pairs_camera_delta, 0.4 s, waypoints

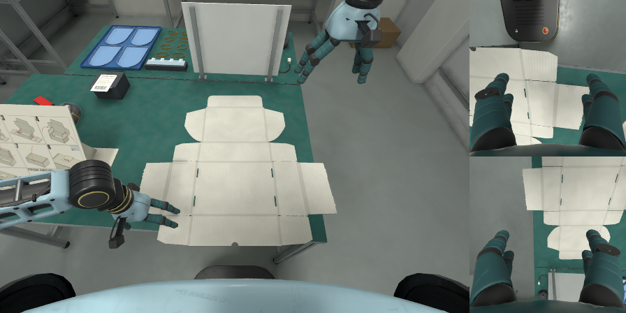R 213 -186 451, 0 55 84, -100 0 0, 112, tips 19 -66 131, 19 66 131, -19 66 131, -19 -66 131. L -226 168 549, 14 54 83, -99 7 12, 112, tips 19 66 131, 19 -66 131, -19 -66 131, -19 66 131. Base. Head 0 57. Camera 659, 0 -54 -84

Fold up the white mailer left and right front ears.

R: position x=+0 y=+25 z=+9 grip=-20 thumb thumb_x=+0 thumb_y=+12 thumb_z=+0 index index_x=+0 index_y=-12 index_z=+0 middle middle_x=+0 middle_y=-12 middle_z=+0 ring ring_x=+0 ring_y=+12 ring_z=+0 | L: position x=+0 y=+13 z=+18 rotation rx=+0.0 ry=+0.2 rz=-0.3 grip=-19 thumb thumb_x=+0 thumb_y=-12 thumb_z=+0 index index_x=+0 index_y=+12 index_z=+0 middle middle_x=+0 middle_y=+12 middle_z=+0 ring ring_x=+0 ring_y=-12 ring_z=+0 | base forward=+1 left=+1 turn_left=+0.0
